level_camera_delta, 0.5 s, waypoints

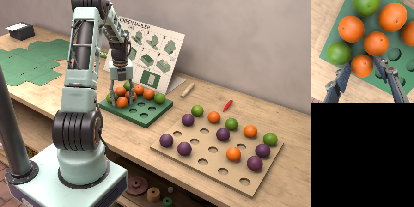R -142 787 1180, -1 100 0, 98 1 18, 62. Base. Camera 842, 0 56 83, 100 0 0

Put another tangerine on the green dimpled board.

R507463494500500500500
